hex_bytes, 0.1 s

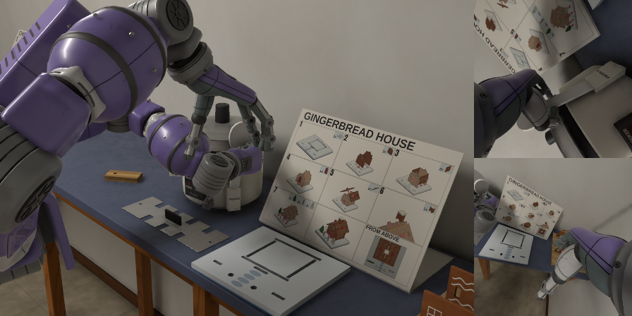R -14 306 809, 0 100 0, 89 0 46, 96, tips 15 -12 123, 21 106 124, 4 106 125, -13 107 122. L 8 511 1299, -23 6 97, -97 -9 -23, 10, tips 17 -29 106, 17 -64 109, 6 -45 63, -10 -43 56. Base. Camera 678, 0 37 93, 100 -1 0

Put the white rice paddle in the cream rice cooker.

80080080080080080000080080080080080080080080080080080080081F82C81A80A84B7ADFFF800800800800800800800800800800800800800800800
